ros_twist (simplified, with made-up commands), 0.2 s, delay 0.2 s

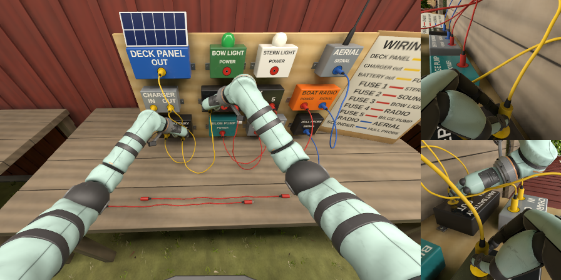R 677 -1 228, 73 -1 -68, -5 100 -6, 2, tips 19 30 104, 13 51 105, 6 38 53. L 673 129 81, 57 5 -82, 0 100 6, 0, tips 17 -31 103, 14 -48 104, 6 -38 53. Base. Head 0 36. Camera 144 0 563, 72 0 -69, 0 -100 0

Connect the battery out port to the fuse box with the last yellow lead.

right_twist: {linear: {x: 0.001, y: 0.000, z: -0.002}, angular: {x: 0.42, y: 0.00, z: 0.00}}
right_gripper: {position: 0.000}
right_thumb: {thumb_x: 0.000, thumb_y: 0.000, thumb_z: 0.000}
right_index: {index_x: 0.000, index_y: 0.000, index_z: 0.000}
right_middle: {middle_x: 0.000, middle_y: 0.000, middle_z: 0.000}
left_twist: {linear: {x: 0.002, y: 0.001, z: 0.001}, angular: {x: -0.43, y: -0.01, z: -0.02}}
left_gripper: {position: 0.000}
left_thumb: {thumb_x: 0.001, thumb_y: 0.000, thumb_z: -0.001}
left_index: {index_x: 0.000, index_y: 0.000, index_z: 0.000}
left_middle: {middle_x: 0.000, middle_y: 0.000, middle_z: 0.000}
cmd_vel: {linear: {x: 0.002, y: 0.000}, angular: {z: 0.00}}
head: {pan: 0.00, tilt: 0.00}
